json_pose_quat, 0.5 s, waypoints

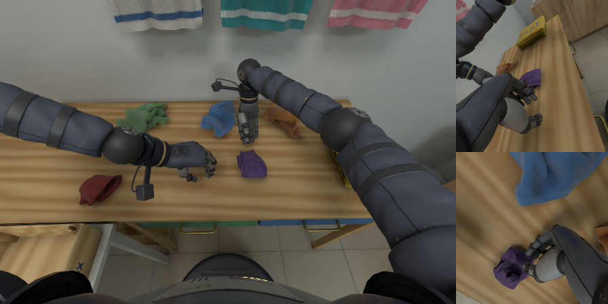R 543 -63 844, -80 -13 -59, 58 9 -81, 12, tips 15 33 124, 21 60 125, 4 61 125, -12 61 122, -28 63 109. L 374 76 892, 4 -13 -99, -35 93 -14, 26, tips 15 -26 124, 21 -67 125, 4 -68 125, -13 -68 122, -28 -70 109. Base. Head 0 54. Camera 123 0 1356, 58 0 -81, 0 -100 0
{"right": {"position": [0.543, -0.063, 0.844], "rotation": [0.293, -0.581, -0.676, 0.345], "gripper": 0.012, "thumb": [0.015, 0.033, 0.124], "index": [0.021, 0.060, 0.125], "middle": [0.004, 0.061, 0.125], "ring": [-0.012, 0.061, 0.122], "little": [-0.028, 0.063, 0.109]}, "left": {"position": [0.374, 0.076, 0.892], "rotation": [0.009, -0.180, 0.981, -0.067], "gripper": 0.026, "thumb": [0.015, -0.026, 0.124], "index": [0.021, -0.067, 0.125], "middle": [0.004, -0.068, 0.125], "ring": [-0.013, -0.068, 0.122], "little": [-0.028, -0.070, 0.109]}, "base": [0.000, 0.000, 0.000], "head": [0.001, 0.949]}

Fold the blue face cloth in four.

{"right": {"position": [0.541, -0.063, 0.848], "rotation": [0.286, -0.585, -0.682, 0.334], "gripper": 0.041, "thumb": [0.015, 0.015, 0.124], "index": [0.021, 0.077, 0.125], "middle": [0.004, 0.077, 0.125], "ring": [-0.012, 0.077, 0.122], "little": [-0.028, 0.075, 0.110]}, "left": {"position": [0.373, 0.076, 0.893], "thumb": [0.015, -0.026, 0.125], "index": [0.021, -0.068, 0.125], "middle": [0.004, -0.067, 0.125]}}
